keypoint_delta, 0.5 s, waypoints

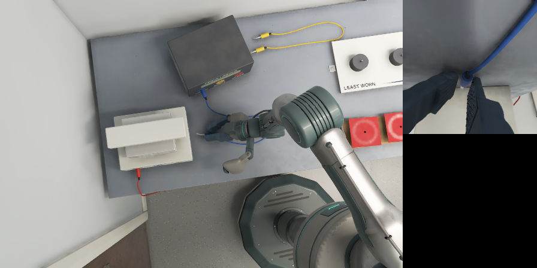R 18 1389 146, -78 63 -7, -11 -25 -96, 18. Base. Camera 2311, -1 99 11, 100 1 0

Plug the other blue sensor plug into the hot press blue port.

R500503501498495481502504516 B500500500
